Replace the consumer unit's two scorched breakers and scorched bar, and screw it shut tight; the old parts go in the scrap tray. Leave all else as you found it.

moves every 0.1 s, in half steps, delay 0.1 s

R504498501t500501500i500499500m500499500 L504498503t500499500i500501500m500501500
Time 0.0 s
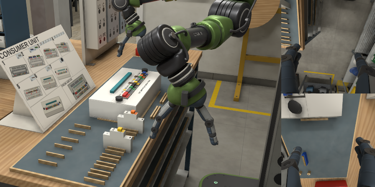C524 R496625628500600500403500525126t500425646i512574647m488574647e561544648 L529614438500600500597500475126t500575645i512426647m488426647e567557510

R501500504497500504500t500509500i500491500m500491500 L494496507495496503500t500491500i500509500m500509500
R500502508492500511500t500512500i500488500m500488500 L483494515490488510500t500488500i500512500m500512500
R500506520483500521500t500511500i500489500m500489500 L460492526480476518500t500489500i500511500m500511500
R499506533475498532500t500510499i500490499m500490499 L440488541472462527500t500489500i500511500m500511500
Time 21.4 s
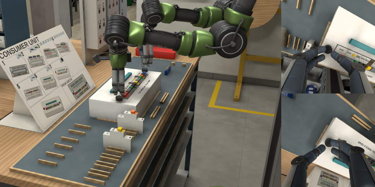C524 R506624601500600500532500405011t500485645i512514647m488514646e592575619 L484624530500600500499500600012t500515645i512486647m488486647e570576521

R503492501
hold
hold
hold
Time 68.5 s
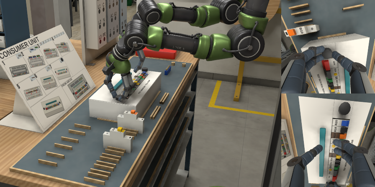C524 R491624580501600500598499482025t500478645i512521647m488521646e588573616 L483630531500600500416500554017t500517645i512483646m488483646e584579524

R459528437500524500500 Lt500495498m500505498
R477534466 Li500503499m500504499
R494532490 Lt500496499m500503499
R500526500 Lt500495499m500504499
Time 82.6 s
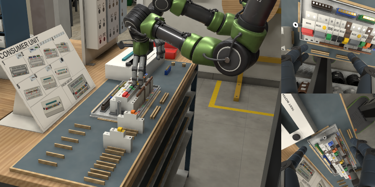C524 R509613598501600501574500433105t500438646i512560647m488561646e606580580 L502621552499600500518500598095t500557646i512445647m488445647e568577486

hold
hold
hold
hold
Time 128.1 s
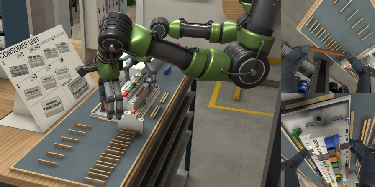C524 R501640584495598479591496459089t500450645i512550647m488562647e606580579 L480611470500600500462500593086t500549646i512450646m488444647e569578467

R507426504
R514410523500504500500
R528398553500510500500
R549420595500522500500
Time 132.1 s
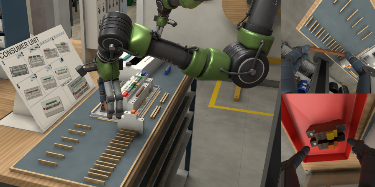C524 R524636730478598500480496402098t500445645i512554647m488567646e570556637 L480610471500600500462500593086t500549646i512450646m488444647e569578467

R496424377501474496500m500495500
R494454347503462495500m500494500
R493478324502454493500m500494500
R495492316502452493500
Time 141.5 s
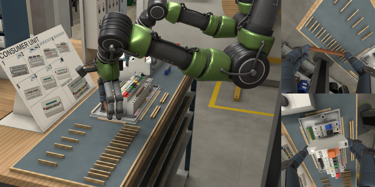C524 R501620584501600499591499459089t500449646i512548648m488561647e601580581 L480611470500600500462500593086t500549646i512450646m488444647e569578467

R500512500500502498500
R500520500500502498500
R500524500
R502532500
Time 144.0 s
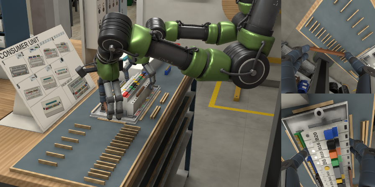C524 R500641584502600499591498458088t500451646i512551647m488561647e602580581 L479611470500600500462500593086t500549646i512450646m488444647e569578467

hold
R504494501t500497500i500468497 L508500516500502500500
R504492501t500499500i500489500 L514500538500506500500
R502480501i500502500m500501500 L525504574500512500500
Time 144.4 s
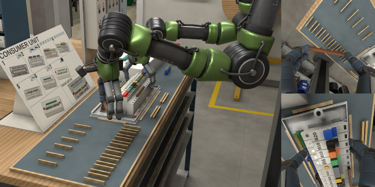C524 R500640583502600499591498458089t500449646i512549648m488561647e602580581 L480611471500600500463500593086t500549646i512450646m488444647e569578467

R499464502t500502500i500505500m500503500 L534506609500516500500
R497432503t500501500i500506500m500504500 L542510640500520500500
R504406507500502500500t500498500i500505500m500505500 L546510656500524500500
R519388532500514500500t500491500i500508499m500504500 L551510660500526500500
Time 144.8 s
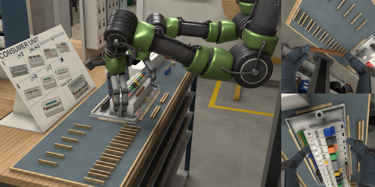C524 R501635584502600499590498458093t500447646i512552648m488563647e602580581 L484612487500600500471500596086t500549646i512450646m488444647e573579470

R535392563500530500500m500501500 L551510660502526500500
R555422602502554500500i500505499m500497500 L551510662502526500500
R567454627502574500500m500494500 L550512663502526500500
R574478644502588500500 L548510665502526500500
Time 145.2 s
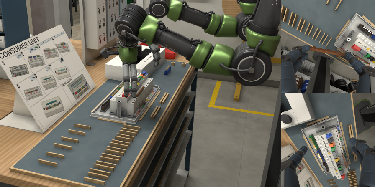C524 R505617593501600499583499444106t500439646i512559647m488565647e603580580 L493614516500600499486501599086t500549646i512450646m488444647e575579474

R575488648502592500500i500501500m500498500 L548510665502526500500
R573492640504590499500 L549510663502526500500
R567494625504582499500 L549512663502526500500
R551494596504564499500 L549516663504526499500
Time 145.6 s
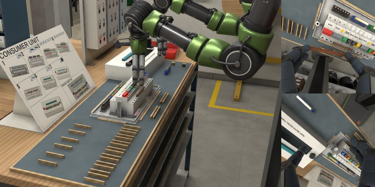C524 R518614618500600498543498410105t500438646i512560647m488561647e605580578 L501616545500600498502502600086t500549646i512450646m488444647e572578481

R535496565504544499500 L548524657504524499500
R519498534 L542542640502518500500
R510500514502510500500 L535560613502512501500
L522564571
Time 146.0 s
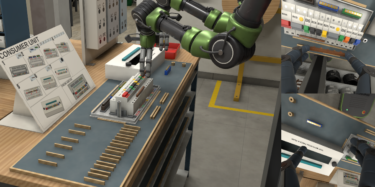C524 R524613632500600500513500401106t500438646i512561647m488561647e602580578 L509621572500600499517501599086t500549646i512450646m488444647e566574494

L512556530
L503534505
hold
hold
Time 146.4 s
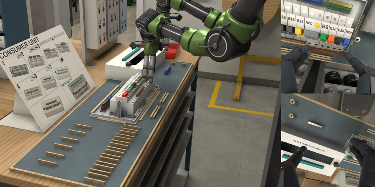C524 R525613633500600500512500401106t500438646i512561647m488561647e602580578 L512631582500600499519501598086t500549646i512450646m488444647e565573498

hold
hold
hold
hold
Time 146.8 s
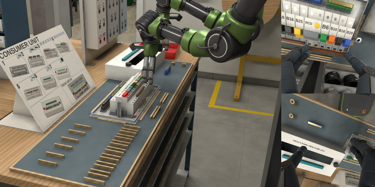C524 R525613632500600500512500401106t500438646i512561647m488561647e602580578 L512631581500600500519500598086t500549646i512450646m488444647e565573498

R503496495
L501498496
R501498496
hold
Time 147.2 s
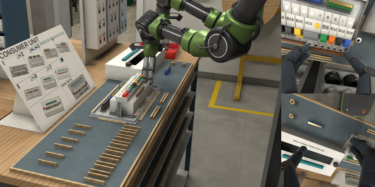C524 R525613632500600500512500401106t500438646i512561647m488561647e602580578 L512631581500600500519500598086t500549646i512450646m488444647e565573498

R501498498
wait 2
L502500500500500498500
L502504500
L500508502499500496500
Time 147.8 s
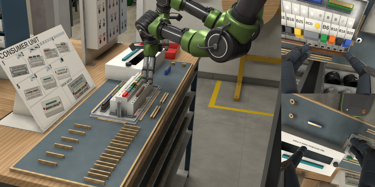C524 R525613632500600500512500401106t500438646i512561647m488561647e602580578 L512631581500600500519500598086t500549646i512450646m488444647e565573498

L502510500
L502510500
L503512497
L501512498
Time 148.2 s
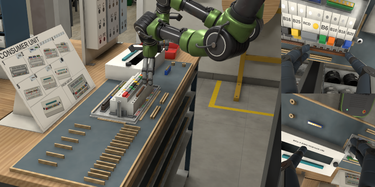C524 R525613632500600500512500401106t500438646i512561647m488561647e602580578 L512633582502600499519500598086t500549646i512450646m488444647e564572499

L501512498
L501510498
L501508498
hold
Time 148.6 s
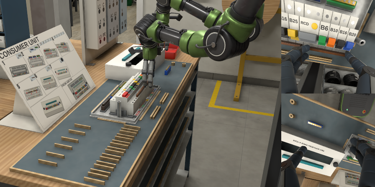C524 R525613632500600500512500401106t500438646i512561647m488561647e602580578 L512635582502600499519500598086t500549646i512450646m488444647e564572499

L501504498t500504500
Lt500506499
L501498498t500508499
Lt500506498
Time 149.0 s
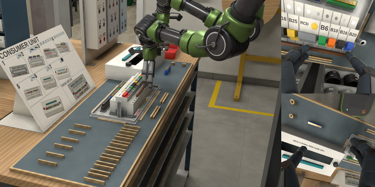C524 R525613632500600500512500401106t500438646i512561647m488561647e602580578 L512635582502600499519501598089t500553646i512451645m488444647e564572500

Lt500502499
Lt500497500
Lt500495501
hold
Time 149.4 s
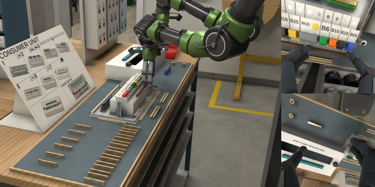C524 R525613632500600500512500401106t500438646i512561647m488561647e602580578 L511635581502600499519501598091t500557644i512453646m488444647e564572499

Rt500504500i500497500m500496500 Lt500502501i500490501m500501500
Rt500511500i500489500m500488500 Lt500503501i500488501
Rt500511500i500489500m500488500 L504494499t500503501i500487501
Rt500511500i500489500m500488500 L503484497t500501500i500490500
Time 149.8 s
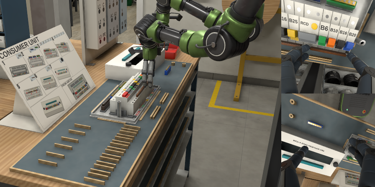C524 R525613632500600500512500401093t500444646i512555647m488555647e602580578 L512635582502600499519501598095t500557646i512446647m488444647e564572500

Rt500504500i500497500m500497500 L501464496i500497500
Rt500520499i500485500m500485500 L499428490i500500499
R500498494t500504500i500496500m500496500 L496400476i500502500
R494500485500502502500t500517498i500487499m500486499 L484400438500488500500i500503500
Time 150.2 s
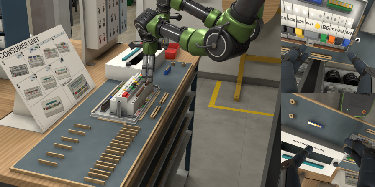C524 R525613632500600500512500401068t500458646i512544647m488543647e602580578 L511627581502600499519500598097t500557646i512441647m488444647e564572499

R482500469501506504500t500494500i500502500m500503500 L471424394500476500500
R460502438501514510500 L460458358500464500500
R440504408500522515500i500505500 L455484340500460500500
R423508383500526516500 L454500334500456500500
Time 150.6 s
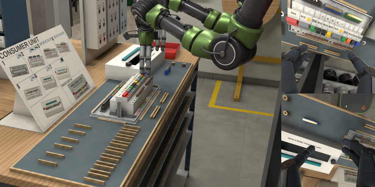C524 R520613626496600500507500400068t500457646i512542647m488542647e602580578 L506615563501600500505500600096t500557645i512444647m488444647e567576490

R414510371499530519500 L456506334498456500500
R408510366499530521500 L454506334498456500500
R408510364499530521500 L454506334498456500500
R408510364499530521500 L454506334498456500500
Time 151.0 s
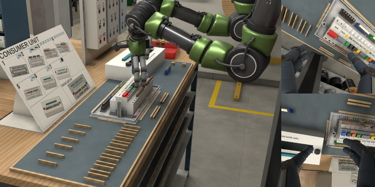C524 R504615603485599502489501401072t500455646i512544647m488544647e596580580 L498616534501600501478499598096t500557645i512444647m488444647e575579478

R405510363497532521500 L454508336498456500500
R407510363497532521500 L454508334498456500500
R407512363497530521500 L454506334498456500500
R408520364499528519500 L456506334498454500500
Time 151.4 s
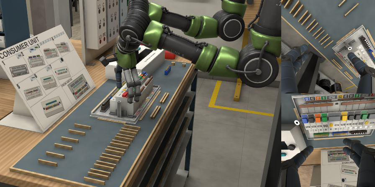C524 R487617580473596506470498405072t500455646i512544647m488544647e582579578 L489617506501600502453499588096t500557645i512444647m488444647e579580473

R413532367497526513500 L456508336498454500500
R430554386494518501500 L454508336496454501500
R448572408493510489500 L454506336496456501500
R470572439492502485500 L454506336498456500500
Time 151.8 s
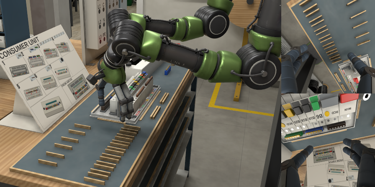C524 R473625557469595510457495410072t500455646i512544647m488544647e565574568 L481618477501600502431499572096t500557645i512444647m488444647e578580470

R484556463493500487500 L454504336498456500500
R496530484 L456506344498458500500
R501512496 L462504359496462501500
L471502392498470500500
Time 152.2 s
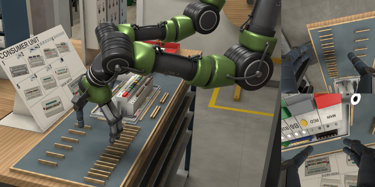C524 R469634551476597507456496410072t500455646i512544647m488544647e555569563 L473619449501600502415500553096t500557645i512444647m488444647e570578465

R503498503500500500500 L479500427498478500500
L490500461
hold
hold
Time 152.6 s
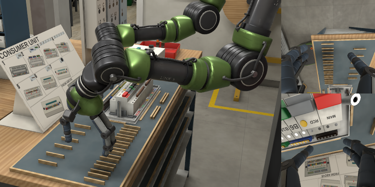C524 R470634551476597507456496410072t500455646i512544647m488544647e555569563 L469620436501600502409500542096t500557645i512444647m488444647e565577461

hold
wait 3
R503500503 L501498504
hold
hold
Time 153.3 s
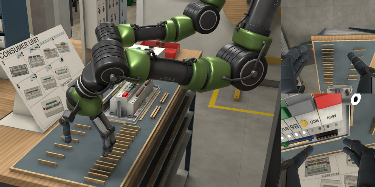C524 R470634551476597507456496410072t500455646i512544647m488544647e555569563 L469620436501600501409500542096t500557645i512444647m488444647e565577460

hold
R500508502500500498500
R500520502499500496500
R500536502497500495500
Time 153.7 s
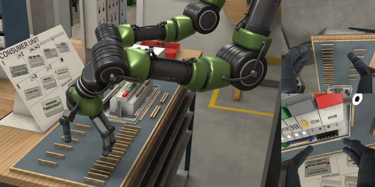C524 R470635551477597507456496410072t500455646i512544647m488544647e555569563 L469620437500600501409500542096t500557645i512444647m488444647e565577461

R500548502497500495500
R502546501
R502536501
R502528501
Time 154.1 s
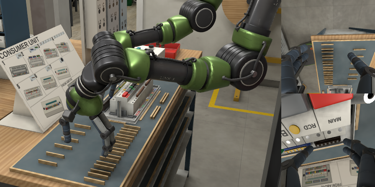C524 R469643551480598505456496410072t500455646i512544647m488544647e552567563 L469620437501600501409500542096t500557645i512444647m488444647e565577461

R502520501
R502514501
R503506503
L503498503
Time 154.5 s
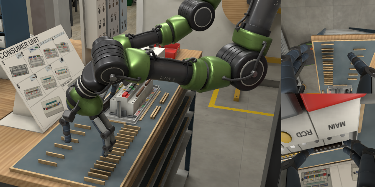C524 R469646551480598506456496410071t500456645i512544647m488544647e550566562 L469620436500600501409500542096t500557645i512444647m488444647e565577461

Rt500498500
hold
Rt500499500i500491500
Rt500505500i500486500
Rt500507500
Rt500510500i500483499
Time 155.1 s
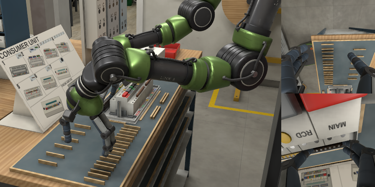C524 R469646551480598506456496410068t500457645i512540647m488544647e550566562 L469620437501600501409500542096t500557645i512444647m488444647e565577461

Rt500511500i500477498
Rt500512500
Rt500513499
Rt500515498
hold
Rt500516497
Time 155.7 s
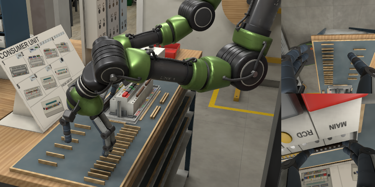C524 R469646551480598505456496410066t500459646i512539648m488544647e550566562 L469620437500600501409500542096t500557645i512444647m488444647e565577461

hold
hold
R502494501
R502486501
R502474501
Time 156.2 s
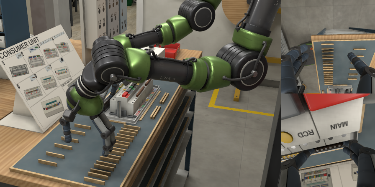C524 R469646551480598505456495410065t500459645i512540648m488544647e551566562 L469620437501600501409500542096t500557645i512444647m488444647e565577461

R502454501
R504422501504498509500
R510396506507498519500
R533388533508498523500
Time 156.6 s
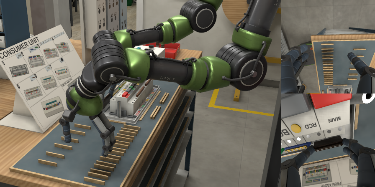C524 R469639551478597505457495410065t500460645i512540649m488544647e553568563 L469620437501600501409500542096t500557645i512444647m488444647e565577461

R561400569507498519500
R590436603
R606468626501496504500
R615492636500496498500
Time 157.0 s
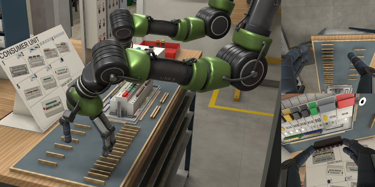C524 R477622560467594508459494409065t500460645i512541649m488544647e569576570 L469620436501600501409500542096t500557645i512444647m488444647e565577461

R618498639501494496500
R617500637501494496500
R615500638501494496500
R610500639501496496500
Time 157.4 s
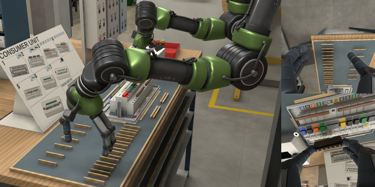C524 R497621584468595507462494408065t500460645i512541649m488544647e592580579 L469620437501600501409500542096t500557645i512444647m488444647e565577461

R603500645501496496500
R590502653501496496500
R580504659501494498500
R565506665501494498500
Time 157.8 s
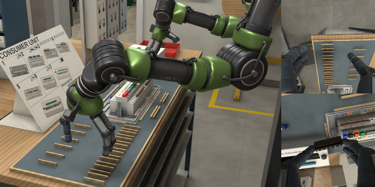C524 R515621609471595505465494407065t500460645i512541649m488544647e610579579 L469620437500600501409500542096t500557645i512444647m488444647e565577461

R553506670501494496500
R542508675503496495500
R536508676503496495500
R534508677503496495500
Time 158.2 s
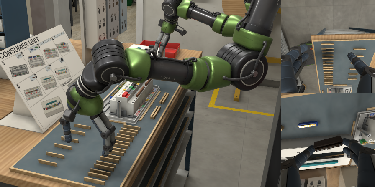C524 R525622638473596503468494405065t500460645i512541649m488544647e607580574 L469620437500600501409500542096t500557645i512444647m488444647e564577460

R535506679501494496500
R535506679501494498500
R535506679501494498500
R534506677501496496500
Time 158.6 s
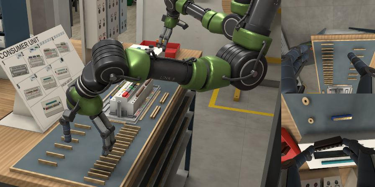C524 R531624669475597501472494404065t500460645i512541649m488544647e594580584 L469620437500600501409500542096t500557645i512444647m488444647e565577461

R534506677501496496500
R534506677501494496500
R534512675501494496500
R531534663
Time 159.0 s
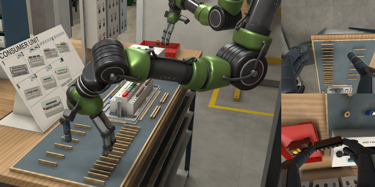C524 R537625699477597500475494403065t500460645i512541649m488544647e584576605 L469620437500600501409500542096t500557645i512444647m488444647e565577461

R528560643501498498500
R521588598
R511600553
R504588517
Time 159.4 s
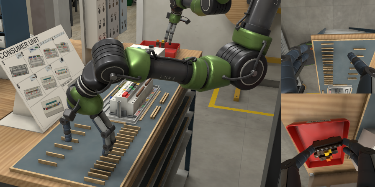C524 R541635725479598499477494403065t500460645i512541649m488544647e579565628 L469619437500600501409500542096t500557645i512444647m488444647e565577461

R500560502
R500536498
R500522498
R501514498
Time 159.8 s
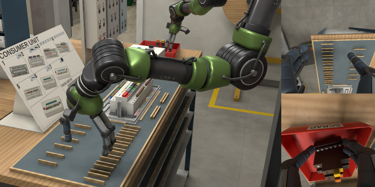C524 R542648728479598500477495403065t500460645i512541649m488544647e577560635 L469620437501600501409500542096t500557645i512444647m488444647e565577461

hold
hold
hold
R501502498t500499500i500486499
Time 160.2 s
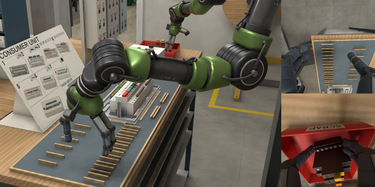C524 R542649728479598500477495403065t500460645i512541649m488544647e577559636 L469620437500600501409500542096t500557645i512444647m488444647e565577461

R501498498t500499500i500499500
R501488498t500499500i500501500m500502500
R501472498t500499500i500504500m500503500
R500442494t500498500i500504500m500505500
R501414481t500492500i500507500m500507500
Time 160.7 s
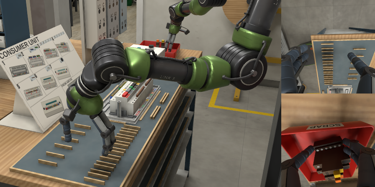C524 R542647728479598500476495403070t500457645i512543649m488546647e577560635 L469620437501600501409500542096t500557645i512444647m488444647e565577461

R497402447500502500500i500506499m500504500
R493408407500504502500i500504498m500501500
R487438369500508502500t500498500
R486468349500512502500
